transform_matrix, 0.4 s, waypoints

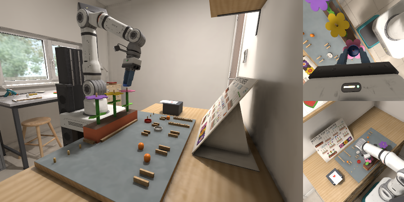R 355 -74 222, -13 -22 -97, -86 50 0, 37. Camera 748 -665 281, -39 90 -21, 91 40 2
matrix: -0.485 -0.865 -0.133 0.355 -0.836 0.503 -0.220 -0.074 0.257 0.004 -0.966 0.222; gripper: 0.037

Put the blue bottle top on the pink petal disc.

matrix: -0.485 -0.865 -0.131 0.355 -0.836 0.502 -0.220 -0.074 0.257 0.003 -0.967 0.215; gripper: 0.031
